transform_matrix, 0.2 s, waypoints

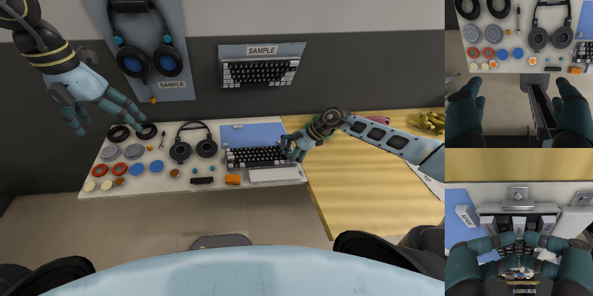R 443 -287 33, 0 47 -88, -100 0 0, 8, tips 19 -11 108, 19 13 110, -19 9 108, -19 -8 108. L 396 240 302, 0 0 -100, 0 -100 0, 112, tips 19 66 131, 19 -66 131, -19 -66 131, -19 66 131. Camera 125 -6 558, 57 -4 -82, -8 -100 0
right matrix: 0.000 -1.000 0.004 0.443 -0.882 0.002 0.471 -0.287 -0.471 -0.004 -0.882 0.033; gripper: 0.008; thumb: 0.019 -0.011 0.108; index: 0.019 0.013 0.110; middle: -0.019 0.009 0.108; ring: -0.019 -0.008 0.108
left matrix: 1.000 0.002 -0.001 0.396 0.002 -1.000 0.000 0.240 -0.001 0.000 -1.000 0.302; gripper: 0.112; thumb: 0.019 0.066 0.131; index: 0.019 -0.066 0.131; middle: -0.019 -0.066 0.131; ring: -0.019 0.066 0.131

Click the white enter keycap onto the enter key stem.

right matrix: -0.001 -1.000 0.005 0.443 -0.881 0.003 0.473 -0.287 -0.473 -0.004 -0.881 0.032; gripper: 0.012; thumb: 0.019 -0.014 0.109; index: 0.019 0.014 0.111; middle: -0.019 0.010 0.108; ring: -0.019 -0.010 0.108
left matrix: 1.000 0.001 -0.002 0.396 0.001 -1.000 0.000 0.239 -0.002 0.000 -1.000 0.302
